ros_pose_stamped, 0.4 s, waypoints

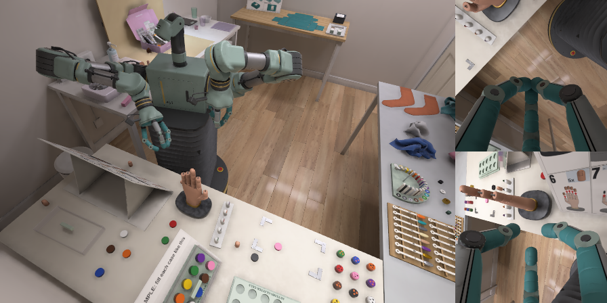R 429 45 216, 51 50 -70, -50 -48 -72, 32, tips 0 -25 146, 21 12 146, -21 12 146. L 375 251 321, -1 0 -100, -46 -89 1, 0, tips 0 8 147, 6 -4 147, -7 -3 147. Base. Camera 987 355 844, -68 -7 -73, -16 99 6
right_pose: {position: {x: 0.4286, y: 0.0450, z: 0.2155}, orientation: {x: -0.848, y: 0.359, z: -0.151, w: 0.359}}
right_gripper: {position: 0.0325}
right_thumb: {thumb_x: 0.0000, thumb_y: -0.0247, thumb_z: 0.1464}
right_index: {index_x: 0.0209, index_y: 0.0118, index_z: 0.1461}
right_middle: {middle_x: -0.0207, middle_y: 0.0122, middle_z: 0.1463}
left_pose: {position: {x: 0.3752, y: 0.2515, z: 0.3214}, orientation: {x: 0.972, y: -0.235, z: -0.002, w: 0.002}}
left_gripper: {position: 0.0000}
left_thumb: {thumb_x: 0.0000, thumb_y: 0.0076, thumb_z: 0.1471}
left_index: {index_x: 0.0063, index_y: -0.0038, index_z: 0.1472}
left_middle: {middle_x: -0.0067, middle_y: -0.0034, middle_z: 0.1475}
base: {forward: 0.0000, left: 0.0000, turn_left: 0.000}

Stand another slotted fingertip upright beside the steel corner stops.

right_pose: {position: {x: 0.4289, y: 0.0737, z: 0.1986}, orientation: {x: -0.877, y: 0.147, z: -0.076, w: 0.452}}
right_gripper: {position: 0.0326}
right_thumb: {thumb_x: 0.0000, thumb_y: -0.0248, thumb_z: 0.1464}
right_index: {index_x: 0.0210, index_y: 0.0118, index_z: 0.1461}
right_middle: {middle_x: -0.0208, middle_y: 0.0121, middle_z: 0.1463}
left_pose: {position: {x: 0.3754, y: 0.2512, z: 0.3214}, orientation: {x: 0.972, y: -0.236, z: -0.002, w: 0.001}}
left_gripper: {position: 0.0004}
left_thumb: {thumb_x: 0.0000, thumb_y: 0.0041, thumb_z: 0.1452}
left_index: {index_x: 0.0013, index_y: -0.0015, index_z: 0.1444}
left_middle: {middle_x: -0.0015, middle_y: 0.0004, middle_z: 0.1445}
base: {forward: -0.0002, left: 0.0000, turn_left: 0.000}
